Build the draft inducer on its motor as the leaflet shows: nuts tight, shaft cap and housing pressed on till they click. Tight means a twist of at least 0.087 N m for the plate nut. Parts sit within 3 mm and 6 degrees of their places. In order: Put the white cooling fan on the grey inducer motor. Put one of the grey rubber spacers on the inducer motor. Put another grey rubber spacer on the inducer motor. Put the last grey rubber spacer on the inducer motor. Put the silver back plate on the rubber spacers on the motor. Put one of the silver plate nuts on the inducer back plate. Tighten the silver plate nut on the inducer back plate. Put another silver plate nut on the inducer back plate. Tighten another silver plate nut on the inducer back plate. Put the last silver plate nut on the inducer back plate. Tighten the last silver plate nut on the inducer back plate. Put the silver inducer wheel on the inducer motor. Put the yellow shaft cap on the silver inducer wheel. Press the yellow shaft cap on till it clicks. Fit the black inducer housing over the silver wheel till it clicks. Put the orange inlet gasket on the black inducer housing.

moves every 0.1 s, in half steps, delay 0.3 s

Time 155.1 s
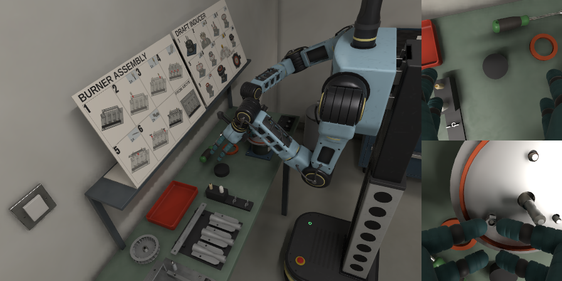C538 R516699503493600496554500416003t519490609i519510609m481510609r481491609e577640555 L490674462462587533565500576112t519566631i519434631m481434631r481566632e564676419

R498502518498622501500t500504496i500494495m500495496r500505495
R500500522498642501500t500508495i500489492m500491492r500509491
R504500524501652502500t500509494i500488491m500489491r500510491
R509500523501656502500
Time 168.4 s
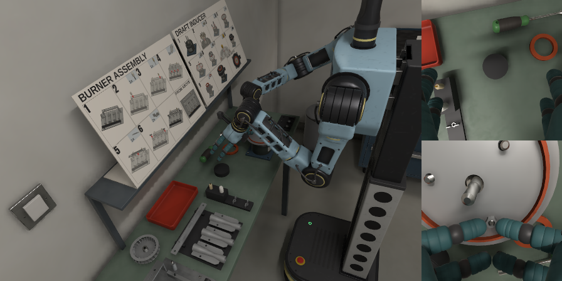C538 R516699509494600505441500420007t519488609i519512609m481508607r481492608e580645553 L490674462462587533565500576112t519566631i519434631m481434631r481566632e564676419

R506498477500354500500i500499500m500502502r500498501
R507498483500392500500
hold
R502498496500474500500
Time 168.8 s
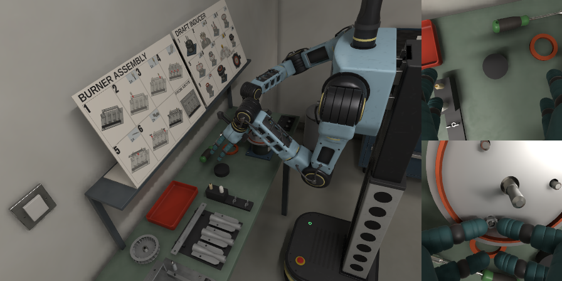C538 R515699505492600499520500402007t519489609i519512609m481510608r481490608e577640555 L490674462462587533565500576112t519566631i519434631m481434631r481566632e564676419

R503500498
hold
hold
R502500499500504500500t500505500i500495500m500495500r500504501
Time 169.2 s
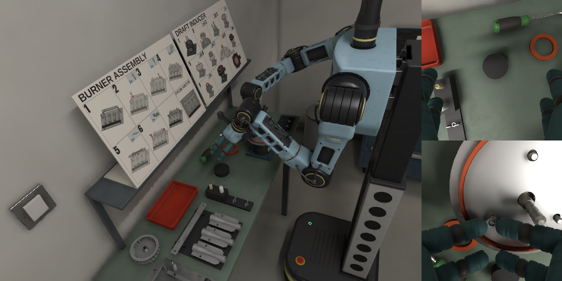C538 R516699503493600496554500416006t519489609i519511609m481511609r481489609e577639556 L490674462462587533565500576112t519566631i519434631m481434631r481566632e564676419

R501500502500514500500
R499498508500550500500t500503500i500495500m500495500r500505500
R498500514498590501500t500499500i500501500m500496500r500505500
R497502519498624501500t500503497i500495496m500497497r500503497
